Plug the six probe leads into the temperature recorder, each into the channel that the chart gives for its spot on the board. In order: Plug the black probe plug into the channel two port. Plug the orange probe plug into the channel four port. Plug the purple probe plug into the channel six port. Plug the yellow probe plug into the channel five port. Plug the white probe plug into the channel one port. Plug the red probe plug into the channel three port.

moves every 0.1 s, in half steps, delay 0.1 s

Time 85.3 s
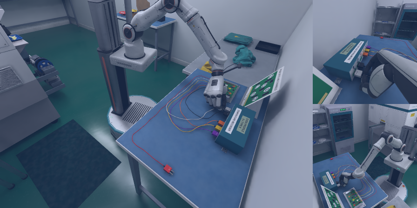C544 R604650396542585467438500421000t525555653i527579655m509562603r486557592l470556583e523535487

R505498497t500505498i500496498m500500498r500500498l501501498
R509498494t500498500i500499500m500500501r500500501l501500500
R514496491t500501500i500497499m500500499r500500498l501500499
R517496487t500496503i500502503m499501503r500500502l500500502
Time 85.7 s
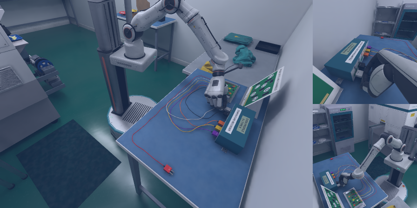C544 R605650395542585467438500422000t525557652i526578654m509561603r486557592l470556583e523536486

R521496486i499503502m500501502l500500501
R519496490t501500501i500501502m500501500r500500499l500500499
Rm501500496r500500496l501500496
Ri500500502
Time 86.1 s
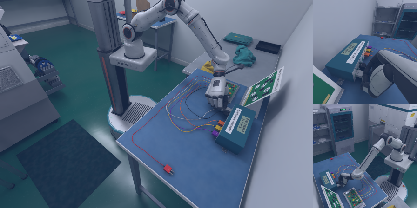C544 R606650395542585467437500422000t524556653i527578654m509562604r486557592l470556583e524538486

Rm500500495r500500496l501501496
R514494491r500500497
R506494499t501499501i499502502m500500499r500500499l500500499
R497494505t501496501i499504502m500500503r500500503l500500502
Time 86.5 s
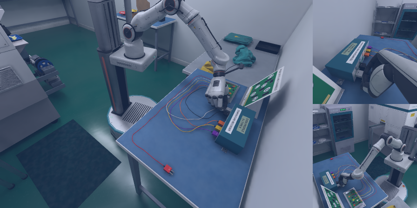C544 R606650395542585467437501422000t524556653i527577654m509562598r486557587l470556579e524538486

R494492507t501488502i499511502m500500507
R491486506t500485503i498513501m500499505r500500503l500500502
R489474506t500489501i499509501m499500503r500500503l500500502
R483464503i499504500m499500501r500500503l500500502
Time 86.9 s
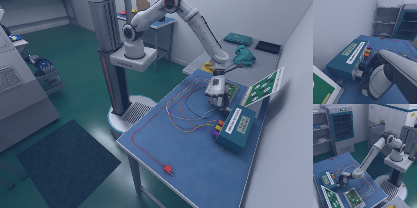C544 R605648396542585467438500421011t524544656i525590656m509561604r486557591l469556581e523535487

R470464489t500499499l500500503
R454468474m500500501
R442480457l501499502
R430492444
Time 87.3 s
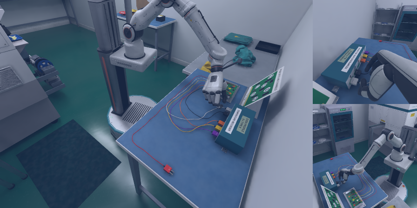C544 R598641392542585467438500421014t524541655i525592656m509561605r486557593l469556584e518529487

R421498436
R416500431
R417498429
R417500429
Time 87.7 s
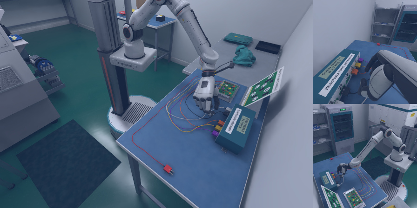C544 R581641377542585468438501421014t524541655i524592656m509561605r486557594l470555585e510526481

R417500429498500500500
R417500429
R416498431498500500500
R417498429
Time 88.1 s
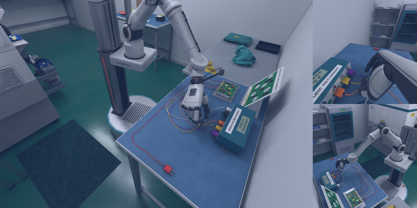C544 R563641361543585468439501421014t524541655i524592656m509561605r486557594l470555585e502525474

R417500429
R418500432498500500500
R418498432
R417496429
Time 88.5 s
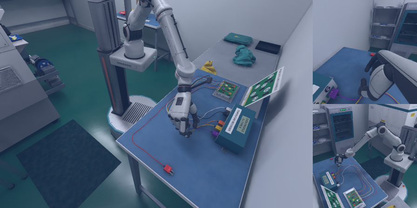C544 R546642345543584468440501420014t524541655i524592656m509561605r486557594l470555585e494527467

R419498430498500500500
R418498432
R418496432496500499500
R420498432
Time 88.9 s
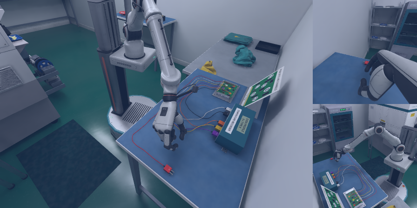C544 R530642332544584468440501420014t524541655i524592656m509561605r486557594l470555585e486530459

R429500438
R442504447
R458510458498502500500
R470516467
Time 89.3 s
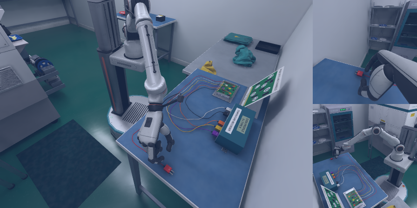C544 R513643317544584468440500420014t524541655i524592656m509561605r486557594l470555585e479536452

R486514481
R496510491
R500504498
hold
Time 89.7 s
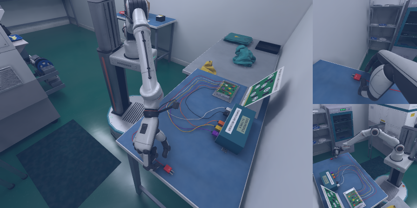C544 R510647312544584467440500420014t524541655i524592656m509561605r486557594l470555585e478541448

hold
hold
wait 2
R501496504
hold
